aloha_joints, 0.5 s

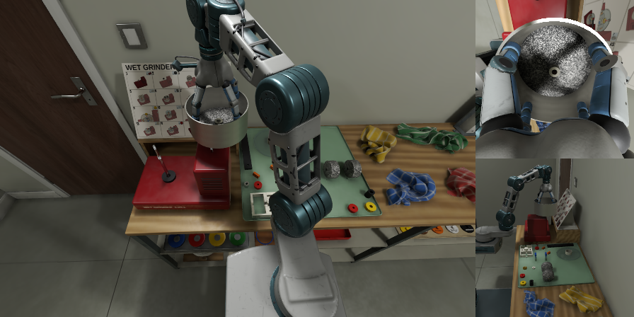R joints -4 -30 15 68 -1 97 79, 543 226 373, 0 0 -100, 72 -69 0, 158, tips 0 -89 159, 88 0 159, 0 88 159, -89 0 159. Torso joints 589. Base. Camera 17 163 774, 62 0 -79, -1 -100 0
[-0.067, -0.528, 0.264, 1.183, -0.015, 1.699, 1.375, 0.98, 0.000, -0.089, 0.159, 0.088, 0.000, 0.159, 0.000, 0.088, 0.159, -0.089, 0.000, 0.159, 0.589, 0.000, 0.000, 0.000]

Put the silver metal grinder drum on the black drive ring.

[-0.286, -0.523, 0.398, 0.981, 0.006, 1.762, 1.347, 1.00, 0.000, -0.144, 0.114, 0.151, 0.000, 0.099, 0.000, 0.151, 0.098, -0.151, 0.000, 0.098, 0.590, 0.000, 0.000, 0.000]
